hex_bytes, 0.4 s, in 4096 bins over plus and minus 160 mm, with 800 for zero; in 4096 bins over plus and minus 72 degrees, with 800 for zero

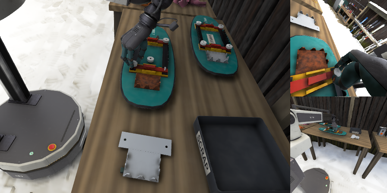R 2 419 555, 1 100 0, -77 1 -64, 20, tips 16 29 122, 24 63 122, 6 64 123, -8 30 73, -17 31 64. Base. Camera 1338, 8 73 68, 99 -10 0

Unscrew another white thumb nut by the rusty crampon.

7F68037FF7F97FB3A0F367FB80D7FC8008008008008008008037F07CB7F57F07CE800800800
